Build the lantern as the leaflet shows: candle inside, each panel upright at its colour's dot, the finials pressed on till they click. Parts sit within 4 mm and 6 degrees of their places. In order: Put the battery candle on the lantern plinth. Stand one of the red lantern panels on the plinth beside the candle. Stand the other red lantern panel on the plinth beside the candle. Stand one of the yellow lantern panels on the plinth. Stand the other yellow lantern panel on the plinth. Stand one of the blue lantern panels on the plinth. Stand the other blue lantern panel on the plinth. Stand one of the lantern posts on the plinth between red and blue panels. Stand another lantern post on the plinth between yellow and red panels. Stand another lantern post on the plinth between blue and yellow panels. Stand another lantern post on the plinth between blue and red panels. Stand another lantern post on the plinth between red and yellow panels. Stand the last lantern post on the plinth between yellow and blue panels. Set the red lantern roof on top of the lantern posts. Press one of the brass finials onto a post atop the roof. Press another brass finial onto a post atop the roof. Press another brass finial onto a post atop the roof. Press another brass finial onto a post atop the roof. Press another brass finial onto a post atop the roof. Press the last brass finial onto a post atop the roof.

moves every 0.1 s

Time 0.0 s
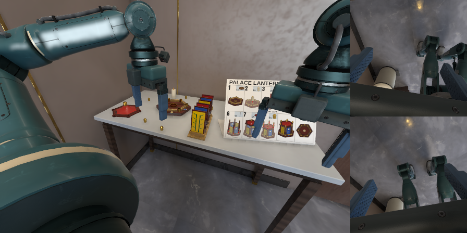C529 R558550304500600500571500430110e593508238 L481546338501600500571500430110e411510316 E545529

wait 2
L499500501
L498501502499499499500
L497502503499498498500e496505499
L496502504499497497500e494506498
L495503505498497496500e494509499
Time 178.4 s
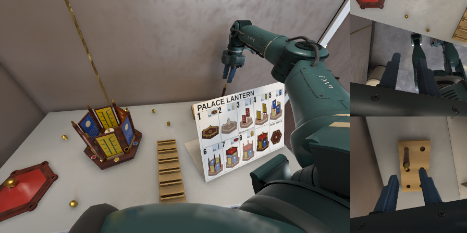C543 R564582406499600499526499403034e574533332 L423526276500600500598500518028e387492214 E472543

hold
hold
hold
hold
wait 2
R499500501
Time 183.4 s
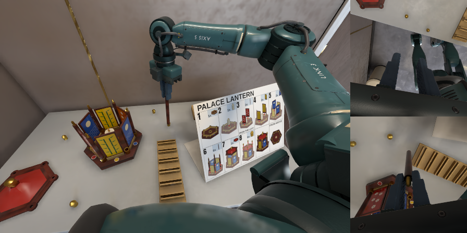C543 R488574355499600500572501431013e561524334 L423526276499600500598501518028e386492214 E472543

R455501471500491500500
R455501470500491500500
R456501470500491500500
R456502471500492501500
R457505471500493501500
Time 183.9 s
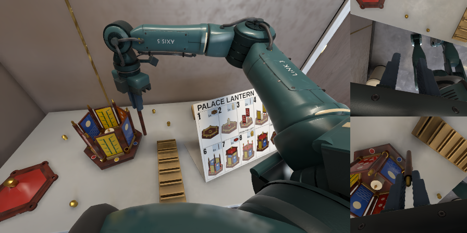C543 R464574338500600500583501444013e540523335 L423526276499600500598501518028e387492214 E472543

R460509473500493500500
R466513477500494500500
R477515485
R488514493
R496508497
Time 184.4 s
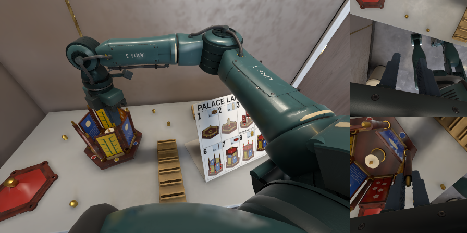C543 R449581328500600500587501450013e525526332 L423526276499600500598500518028e387492214 E472543

hold
hold
hold
hold
R498503502500500501500
R497505503
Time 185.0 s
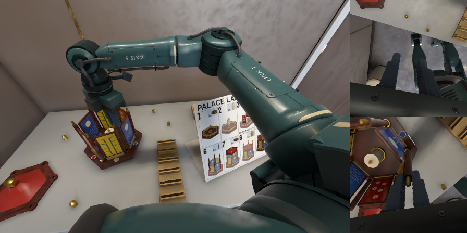C543 R449582328499600500587501450013e525526332 L423526276500600500598500518028e387492214 E472543

R498505502
R499504501
R500504500
R500504500
R500503500499500500500
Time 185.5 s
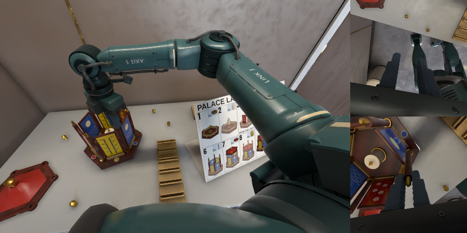C543 R448584328499600500587501450013e524528332 L423526276500600500598500518028e387492214 E472543

Re501498500
hold
hold
R500505500
R500509500
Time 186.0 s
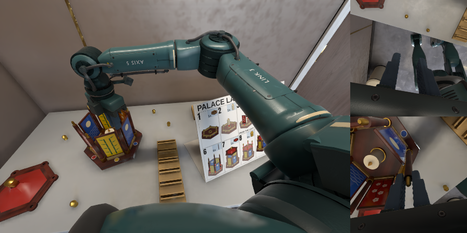C543 R448585328498600499587501450013e524528332 L423526276500600500598500518028e386492214 E472543

R500510500
R500508500
R500506500
R500504500500500500515
hold
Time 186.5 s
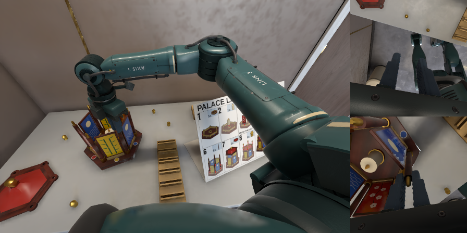C543 R448590328499600499587501450013e524530333 L423526276500600500598500518028e386492214 E472543

hold
hold
L500499500500500500524
R500496500 L497496501
R500491500 L493494502
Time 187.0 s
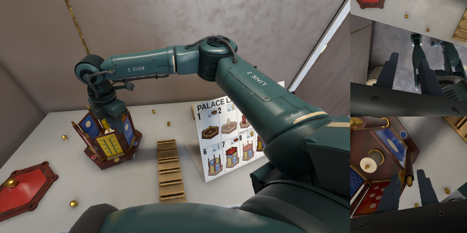C543 R448590328499600499587501450028e524530332 L423525276500600500598500518038e387492214 E472543

R500484500 L484499505
R502478500 L473508509500501500500
R510472498 L464519511500502500500
R520469496 L461526512500503500500
R533470494 L461530513500503500500
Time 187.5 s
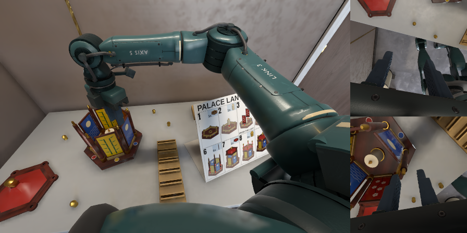C543 R453577328498600500587501450028e529524333 L408532281500600500599500515052e382499214 E472543

R541473492 L461532513500503500500e490518499
R545477491 L461533512500503500500e492516499
R547479491500500499500 L462532512500503500500
R548481491e543489497 L464534512500503500500
R548482491 L465537511501503501500
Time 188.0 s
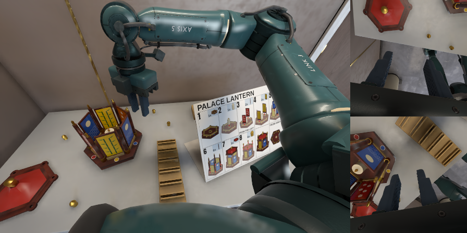C543 R477564323498600500587502450028e552517334 L387549287501600499600500510052e377508215 E472543

R548484490 L467539510501503501500
R548486490 L470540510500503500500
R546492491499500498500 L473542509500503500500
R541497492 L476545508501503500500e496514506
R528504495 L479547507501503500500
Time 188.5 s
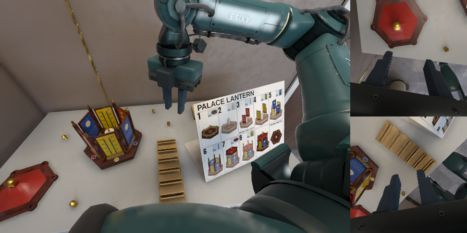C543 R501558319500600500587500450028e575518329 L371572292501600500600500504052e374518217 E472543

R515509497 L482548506500503501500
R506508499 L486550505500502500500
L489550504
L492547502501501500500e499514507
L496542502
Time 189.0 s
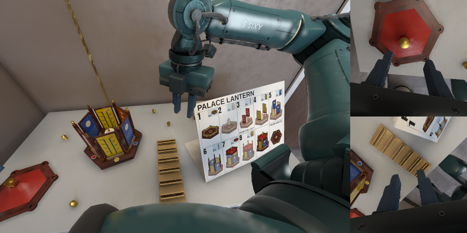C543 R505561318500600500587500450028e579520328 L364598294500600499600500501052e372527222 E472543

R500500500 L498531501
L499520500
L500510500
hold
L500500500
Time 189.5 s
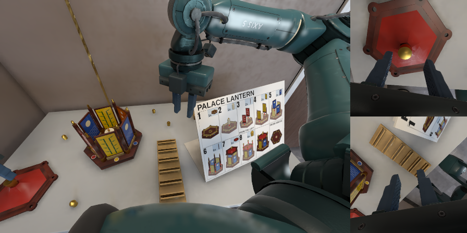C543 R505561318500600500587500450028e578520328 L363608295500600500600500500052e372531224 E472543

hold
hold
hold
L497506499
L495513498
L496521498
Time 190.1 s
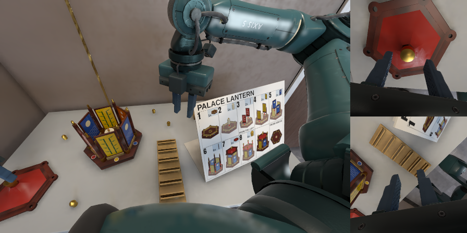C543 R505561318500600500587500450028e578520328 L362611294500600500600500500052e372532224 E472543

L498524499
L500519500
L500511500
L500506501
L500504500
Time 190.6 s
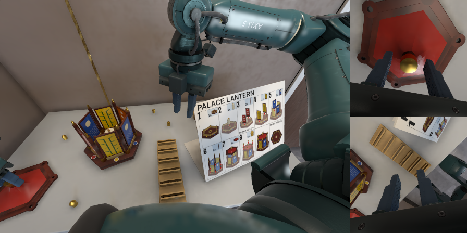C543 R505561318500600500587500450028e578520328 L361619294500600500600500500052e372536225 E472543

hold
hold
L500500500500500500460
L500500500500500500460
L500500500500500500460
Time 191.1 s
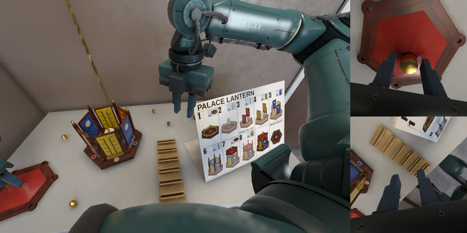C543 R505561318500600500587500450028e578520328 L361620294500600500600500500035e372536225 E472543

L500500500500500500461
hold
hold
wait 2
L500496500
L500491500
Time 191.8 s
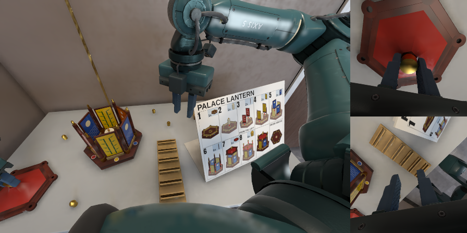C543 R505561318500600500587500450028e579520328 L361619294500600500600500500026e372536225 E472543

L501479501e500488497
L501468501
L503457503
L505452504
L509450506
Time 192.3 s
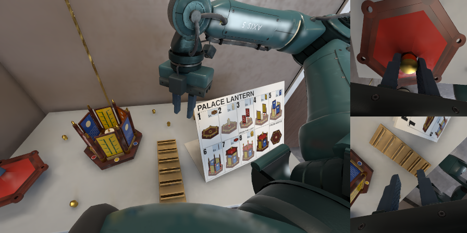C543 R505561318500600500587500450028e579520328 L363599295500600500600500500026e372529223 E472543

L512451508e505478503
L516452512
L520455515
L525460519
L529464522500500501500
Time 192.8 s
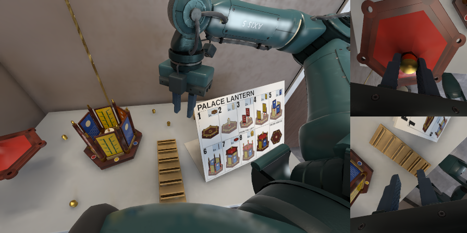C543 R505561318500600500587500450028e579520328 L374575303500600500600500500026e376518227 E472543

L533470525
L537476526e516484527
L539483528e518486529
L540487530e520490531
L541492530e522494532
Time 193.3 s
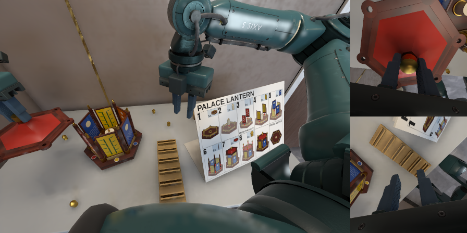C543 R505561318500600500587500450028e579520328 L394565318500600500600500500026e385511242 E472543

L541494530e524496532
L541495530e526497532
L542496530e529499532
L542498530e531501531
L541500530e534503530
